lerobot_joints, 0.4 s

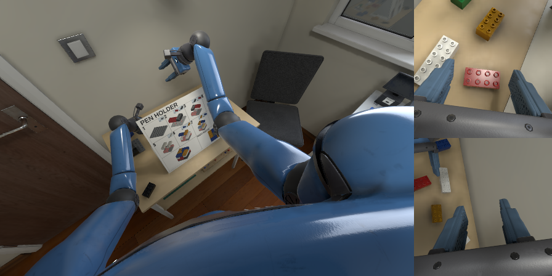R joints 1 51 74 39 -94 77, 757 -87 309, 41 62 -67, 74 20 64, 48. L joints -6 29 73 32 -75 130, 688 41 67, 38 -55 -74, -82 -58 2, 80. Torso joints 595. Base. Camera 95 -26 748, 50 -20 -84, -37 -93 0
{"right_j1.pos": 1.0, "right_j2.pos": 51.4, "right_j3.pos": 74.5, "right_j4.pos": 39.1, "right_j5.pos": -93.9, "right_j6.pos": 77.2, "right_grip.pos": 51, "left_j1.pos": -5.5, "left_j2.pos": 29.1, "left_j3.pos": 73.3, "left_j4.pos": 32.3, "left_j5.pos": -75.1, "left_j6.pos": 130.3, "left_grip.pos": 85, "t1.pos": 595.5, "forward.pos": 0.0, "left.pos": 0.0, "turn_left.pos": 0.0}

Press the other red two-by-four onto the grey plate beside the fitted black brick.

{"right_j1.pos": 1.0, "right_j2.pos": 51.4, "right_j3.pos": 74.5, "right_j4.pos": 39.2, "right_j5.pos": -93.9, "right_j6.pos": 77.2, "right_grip.pos": 51, "left_j1.pos": -5.8, "left_j2.pos": 27.8, "left_j3.pos": 72.9, "left_j4.pos": 32.5, "left_j5.pos": -72.1, "left_j6.pos": 129.3, "left_grip.pos": 85, "t1.pos": 595.5, "forward.pos": 0.0, "left.pos": 0.1, "turn_left.pos": 0.0}
